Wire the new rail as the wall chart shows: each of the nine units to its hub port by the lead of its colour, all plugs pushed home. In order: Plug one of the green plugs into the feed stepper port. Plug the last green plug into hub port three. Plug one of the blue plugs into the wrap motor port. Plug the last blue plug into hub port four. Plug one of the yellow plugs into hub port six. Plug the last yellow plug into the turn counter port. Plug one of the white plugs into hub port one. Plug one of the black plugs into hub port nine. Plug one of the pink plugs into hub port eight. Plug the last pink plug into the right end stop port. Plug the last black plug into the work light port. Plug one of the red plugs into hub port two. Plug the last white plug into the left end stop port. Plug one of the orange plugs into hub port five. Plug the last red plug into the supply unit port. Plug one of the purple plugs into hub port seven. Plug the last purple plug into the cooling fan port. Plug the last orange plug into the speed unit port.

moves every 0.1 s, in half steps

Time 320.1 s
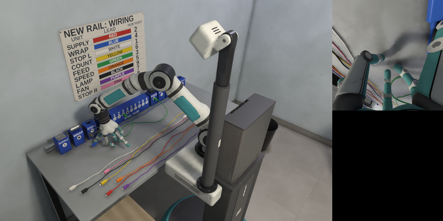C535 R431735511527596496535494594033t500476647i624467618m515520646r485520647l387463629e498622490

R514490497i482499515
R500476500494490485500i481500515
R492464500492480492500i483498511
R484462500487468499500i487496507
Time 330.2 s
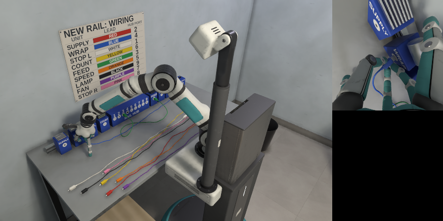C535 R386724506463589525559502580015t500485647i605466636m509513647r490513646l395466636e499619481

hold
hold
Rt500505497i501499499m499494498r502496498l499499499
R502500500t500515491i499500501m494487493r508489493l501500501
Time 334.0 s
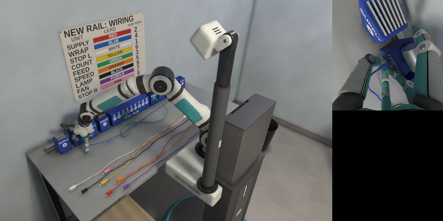C535 R383724508462589527561501580016t500483647i589471645m496511641r483510646l410471645e497622481

Rt500499499m511505504r500501500
Rm512506504
Rm514507505r501500499
Rm515508506
R496498509m516509508
R496492509m517510509r502499500
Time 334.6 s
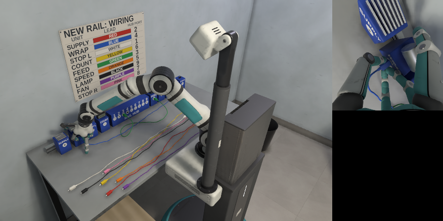C535 R383724508462589527561501579018t500482646i589471645m496511640r482511645l410471645e497621481

R499482506t500498500m520512509r501501500
R503470503m521512508r501501500
R508458500t500497500i506498497m525513507r500503500l495498497
R518446498496498499500t500496501i515495492m528515507r501507501l487496492
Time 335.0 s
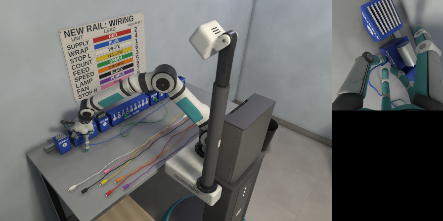C535 R385718508462589526561502579027t500479646i592470644m506522646r483513645l408470644e499619481

R536438497494502499500t500496501i516495491m526512505r501507501l486495491
R557432505492506500500i513496491m523508503r501505501l485495490
R580432515489510498500m502497499r501503500l489496492
R600436531485516497500t500499500i504499497m490491498l492497493
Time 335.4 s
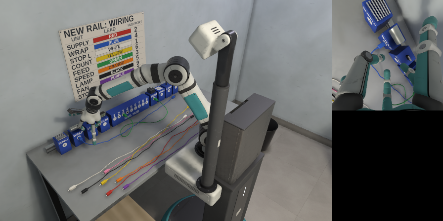C535 R399704510464591522565508575042t500476647i605466636m527527649r485519646l391464632e512610481

R609444543483520496500m486491498r501501501l496499496
R612452553480522495500i505498496m490494498r501501500l497499497
R614460561480524495500r501500500
R613468567480524495500i504499496
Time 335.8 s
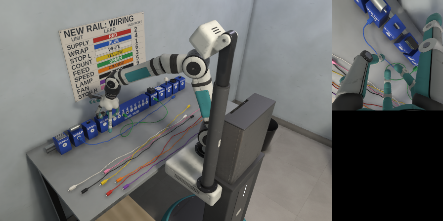C535 R423695522469594514577516562033t500476647i609464632m515520647r486520646l390464631e532602482

R612476571480524493500i504499496
R609482576480526493500
R608486581480526493500
R607490585482526492500
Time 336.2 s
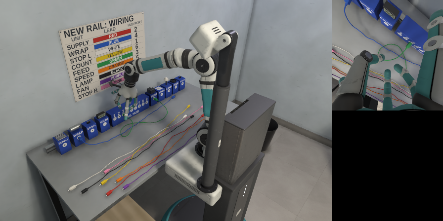C535 R447691538475597505588520543033t500476647i613464629m514520647r486520646l389464631e543600482

R604494588481526490500
R602500590481526490500
R599506593483528490500
R597510596483528488500
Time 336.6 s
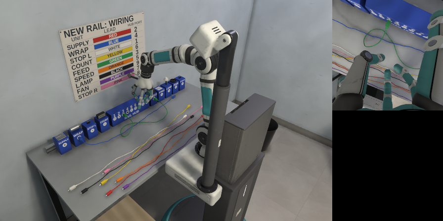C535 R466692555481598497595520524033t500476647i613464629m514520647r486520646l389464631e544600486

R594514597483526488500
R590520599485526487500
R588526600486526487500
R584532601486526487500
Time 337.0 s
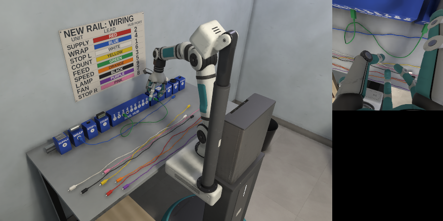C535 R487697579488598486599512500033t500476647i613464629m514520647r486520646l389464631e541604500

R580536602486526487500
R576544601486524487500
R568552594488522486500
R558560587491520488500
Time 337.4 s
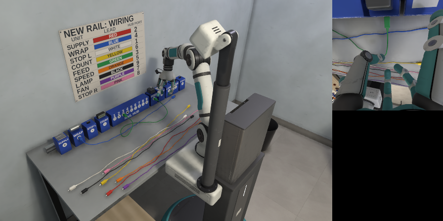C535 R503707601494597477598501482033t500476647i613464629m514520647r486520646l389464631e539614521

R546564571493516489500
R531564552496512493500
R501498496500500500500
hold
